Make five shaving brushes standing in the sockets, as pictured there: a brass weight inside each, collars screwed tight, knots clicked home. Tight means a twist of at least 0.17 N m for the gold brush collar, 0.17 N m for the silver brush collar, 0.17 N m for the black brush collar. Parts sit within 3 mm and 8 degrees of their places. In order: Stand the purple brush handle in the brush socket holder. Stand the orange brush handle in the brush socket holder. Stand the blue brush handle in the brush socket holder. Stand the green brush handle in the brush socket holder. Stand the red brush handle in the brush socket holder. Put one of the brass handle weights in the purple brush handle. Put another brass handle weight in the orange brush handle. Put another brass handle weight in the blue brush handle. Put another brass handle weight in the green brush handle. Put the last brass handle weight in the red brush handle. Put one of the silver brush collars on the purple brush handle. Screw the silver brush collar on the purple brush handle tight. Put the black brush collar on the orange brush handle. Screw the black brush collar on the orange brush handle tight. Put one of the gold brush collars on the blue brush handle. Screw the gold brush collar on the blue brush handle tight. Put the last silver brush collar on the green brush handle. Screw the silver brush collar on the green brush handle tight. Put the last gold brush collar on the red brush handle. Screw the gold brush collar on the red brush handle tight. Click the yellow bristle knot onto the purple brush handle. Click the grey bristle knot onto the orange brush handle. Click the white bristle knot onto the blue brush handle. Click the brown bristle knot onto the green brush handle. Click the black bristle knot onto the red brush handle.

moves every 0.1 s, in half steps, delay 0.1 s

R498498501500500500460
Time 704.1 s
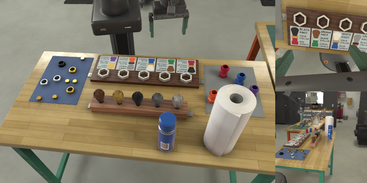C550 R519647439500600500400500494110e486532505

R512504495500500500460
R532514488500502500460
R557524478500504500500
R578532468500506500460
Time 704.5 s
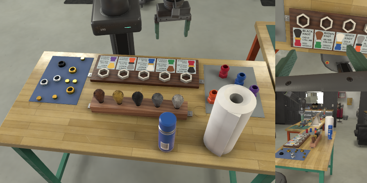C550 R526650436499600500400500495076e491535501

R588536462499506498474
R591536462499506498500
R590536463499508498500
R590536463499508498500
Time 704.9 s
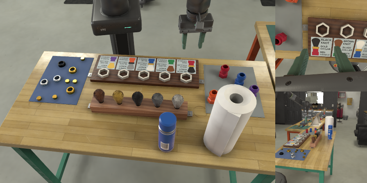C550 R546658428499600500400499501050e506545491

R591536462499506498500
R591536462499506498500
R590536463499506498500
R590536463500506500500
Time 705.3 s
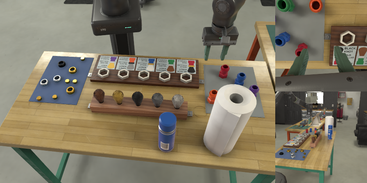C550 R564666420499600500400499505050e516556485

R590536463500506500500
R591536462499506498500
R590536463499508498500
R590536463500508497500
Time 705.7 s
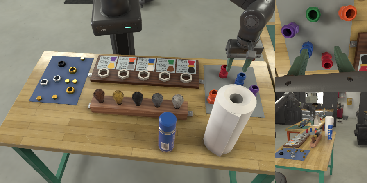C550 R585674412499600500401499510050e530576479

R576532469
R554524478499504498500
R531510487
hold
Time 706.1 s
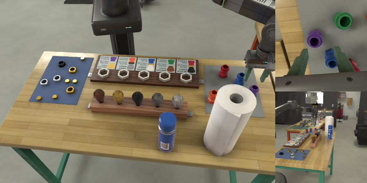C550 R601681406499600500401499514050e541603474

R500498500
hold
hold
R502508499
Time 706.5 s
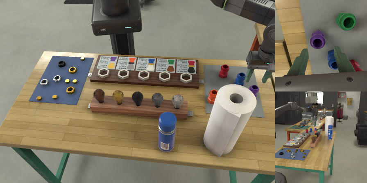C550 R601681405500600500401500514050e541604474

R505524493
R506540492
R503544495
R500538500
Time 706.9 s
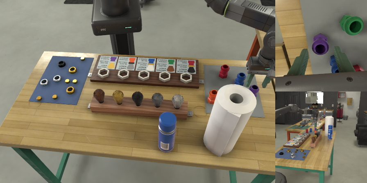C550 R602689404500600500401500514050e542613472

R498526501499500498479
R498514501
hold
hold
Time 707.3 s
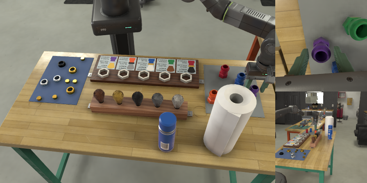C550 R603694404500600500401500514035e542615472

R497498503
hold
R497498503500500500493
hold
R498498501500500500504
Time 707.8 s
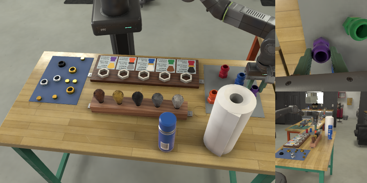C550 R602694404500600500401500514035e542615472

hold
hold
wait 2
R497498503
R495496504
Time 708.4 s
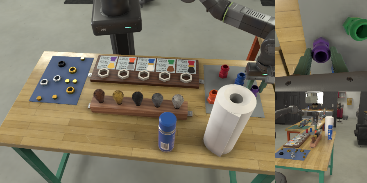C550 R603694403500600500401500514035e542615472

hold
hold
R497492503
R494472505
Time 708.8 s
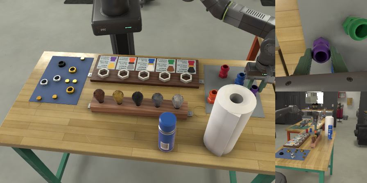C550 R602693404500600500401500514035e542614472

R487446506
R467426510500498500500
R445418515
R422434522500498500500
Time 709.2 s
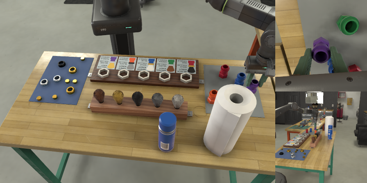C550 R597681405500600500401500513035e537594474

R404462526
R394486530
R391498529501498502500
R391502529
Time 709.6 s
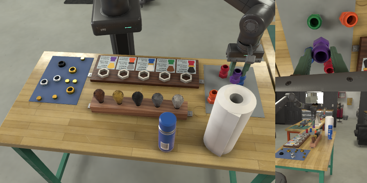C550 R579674410501600500401501513035e528576477

R391504529
R390504531500498500500
R391504529
R391504529
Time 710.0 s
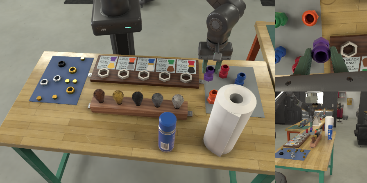C550 R552676416501600500401501511035e513558479

R391504529500498503500
R391502529
R393504528500498500500
R393504528
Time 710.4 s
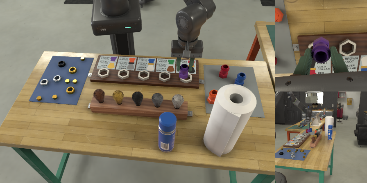C550 R529677422500600500400500510035e502550481

R391504529
R391504529501498502500
R393504528
R393504528498498501500
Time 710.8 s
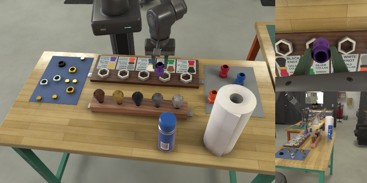C550 R508678427501600500400501509035e493546481

R391504529498498501500
R391504529
R393504528501498502500
R394504530
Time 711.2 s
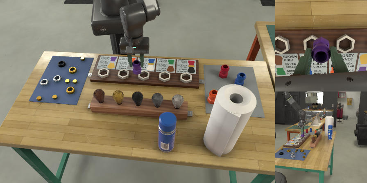C550 R481680434500600500400500507035e478541481

R394504530500498500500
R393506528
R397508527
R420514523500498503500
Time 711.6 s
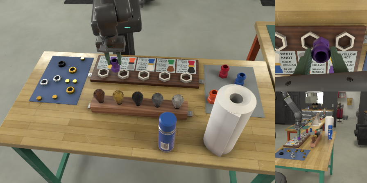C550 R457681440501600500400501506035e465540480

R448516516
R475510508
hold
hold
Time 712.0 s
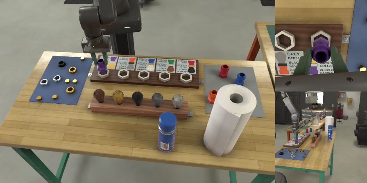C550 R447684442500600500400500505035e462541478

R501500502
hold
R502508499500502500500
R503518497500504500500
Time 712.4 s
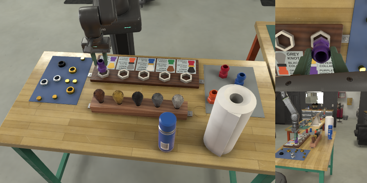C550 R447684442500600500400500505035e462542477

R502520499
R500518500
R498516501
R500512503
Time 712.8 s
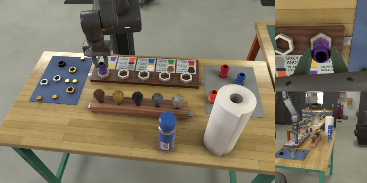C550 R447689442500600500400500507035e462545473

R500506503
R501502502
hold
hold
R500502503500500500516
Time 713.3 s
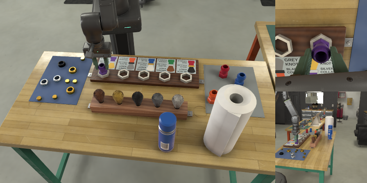C550 R447690442500600500400500507035e462545472

hold
hold
hold
hold
hold
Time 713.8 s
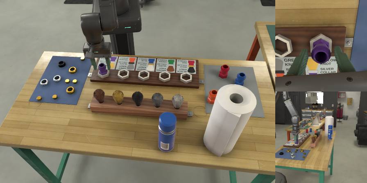C550 R447691442500600500400500507051e462546472

R500494500
R503474500
R507452499
R523446493
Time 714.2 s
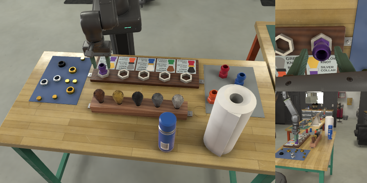C550 R448687441500600500400500507051e462544474

R545456485
R573476475500502500500
R594492465
R602502463500502500500
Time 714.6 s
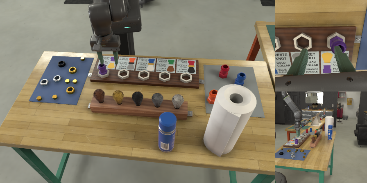C550 R460679437500600500400500507051e467539481

R604502462499502498500
R602502463499502498500
R602502463
R602504463499502498500
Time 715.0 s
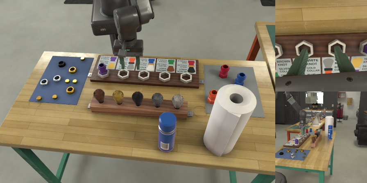C550 R483680429499600500400499509051e480543479

R602504463
R602502463502502499500
R602502463
R601502462499502498500
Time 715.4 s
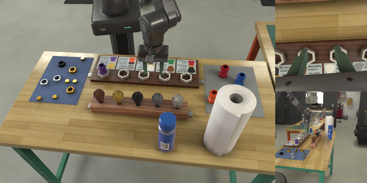C550 R507681420499600500401499510051e492549476

R601502462
R602502463499502498500
R601502464
R600502463499502498500
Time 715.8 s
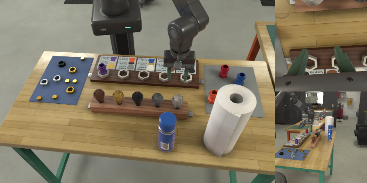C550 R530682412499600500401499512051e504557474

R601502462
R601502464499502498500
R597502465
R576502472500502500500
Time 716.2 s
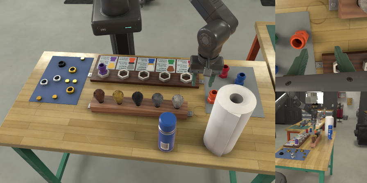C550 R553683403500600500401500513051e515568471

R551500480
R526498491
hold
hold
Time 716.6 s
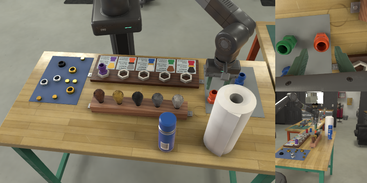C550 R563683400499600500401499514051e522577469

hold
R496524501
R494548500
R496550501
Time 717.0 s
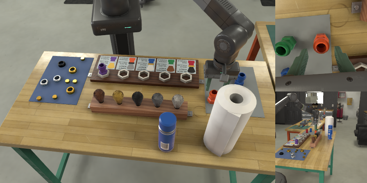C550 R562689400499600500401499514051e523580468

R498532501499500498478
R497516503
R498504501
hold
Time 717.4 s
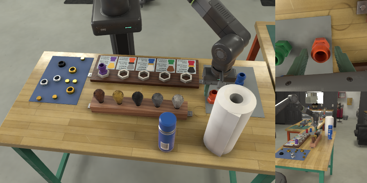C550 R562694400500600500401500514051e524583467

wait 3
R498498501500500500493
hold
hold
R493476504500498500500
R484454509500496500500
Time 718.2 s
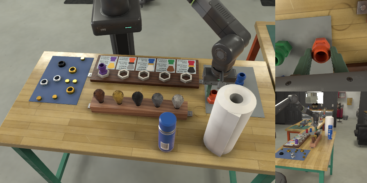C550 R562692400499600500401499513035e523582467

R459450519499492498500
R434464530502488499500
R413476537502486499500
R404486542500486500500
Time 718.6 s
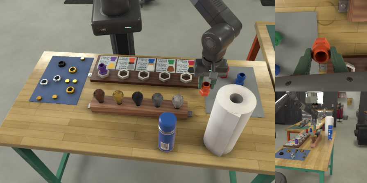C550 R551684404501600500400501507035e518572470

R400490546500484503500
R400490546501484502500
R398492544500484500500
R398492544500484500500
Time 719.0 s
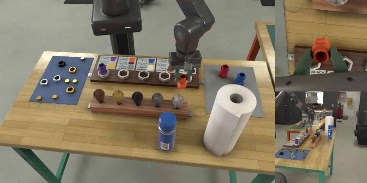C550 R530682413501600500400501495035e507559473

R400494546501484502500
R400496546501486502500
R398496544500486500500
R397496545500484500500
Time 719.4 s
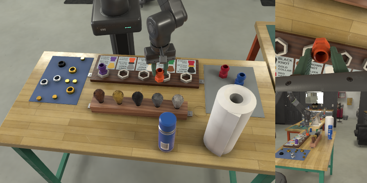C550 R504682424501600500402501481035e493548477

R397498545500484503500
R400500546500484503500
R401500544500484500500
R406502540500486500500
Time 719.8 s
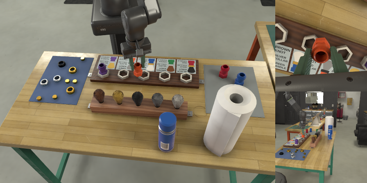C550 R485682432500600500404500470035e484544479

R426510534501488502500
R450516524501492502500
R476510512
R493502504
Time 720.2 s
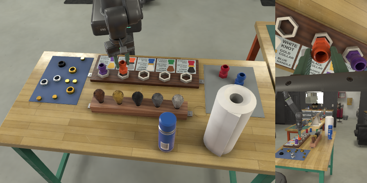C550 R470684438500600500407500463035e476542478

hold
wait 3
R501498502
hold
R501500502
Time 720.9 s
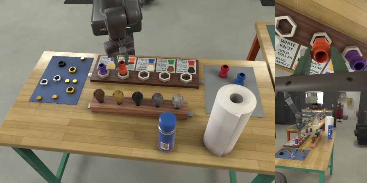C550 R470684438500600500407500463035e476542478

hold
hold
hold
R498508501499498498500
R498516501
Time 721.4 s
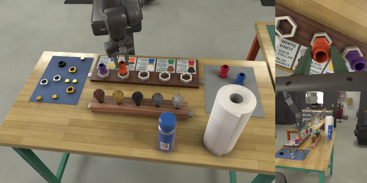C550 R471685438500600500407500463035e476542478

R500518500
R501516502
R500514503
R500514503
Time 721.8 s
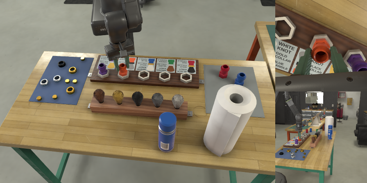C550 R471689438501600500407501463035e477545475

hold
hold
hold
R498502501500500500516
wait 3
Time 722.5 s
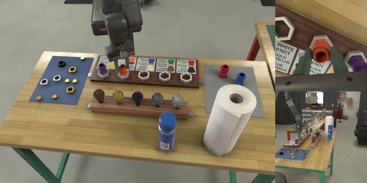C550 R471690438501600500407501462035e477546473

hold
hold
R501486502
R501464502
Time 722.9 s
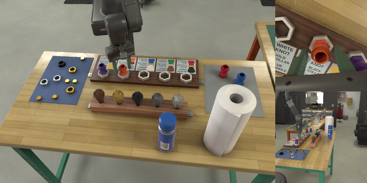C550 R471690438501600500407501462051e477546474

R511448501
R527448498500504500500
R554462493500508500500
R582482488500512500500
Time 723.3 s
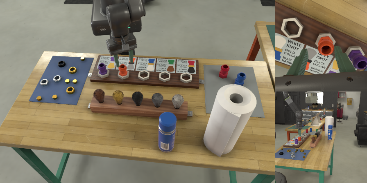C550 R475680438501600500407500464051e477541481

R598496485500512500500
R603502486500512500500
R602504487500512500500
R602502487500512500500
